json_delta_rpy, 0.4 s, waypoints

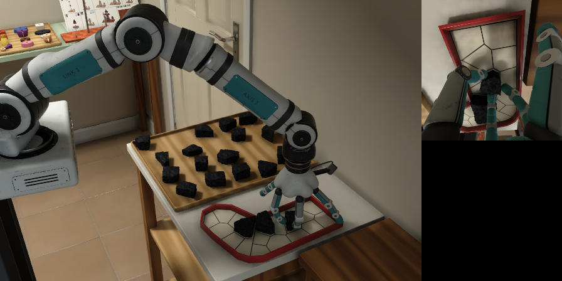R 667 -236 39, 0 0 -100, -77 -64 0, 39, tips 0 -27 147, 106 -34 134, 16 22 147, -17 23 147, -105 -34 136. Base. Camera 217 -1089 849, 23 82 -52, 96 -29 -3

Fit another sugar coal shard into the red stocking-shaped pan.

{"arm": {"position": {"x": -6.7, "y": 12.4, "z": 30.0}, "grip": 0.32, "thumb": {"thumb_x": 0.0, "thumb_y": -7.1, "thumb_z": -0.1}, "index": {"index_x": 2.0, "index_y": -1.0, "index_z": -2.0}, "middle": {"middle_x": 4.5, "middle_y": 5.4, "middle_z": 0.0}, "ring": {"ring_x": -3.5, "ring_y": 5.4, "ring_z": 0.0}, "little": {"little_x": -3.2, "little_y": -1.3, "little_z": -3.0}}, "base": {"forward": -0.2, "left": -0.2, "turn_left": 0.0}}
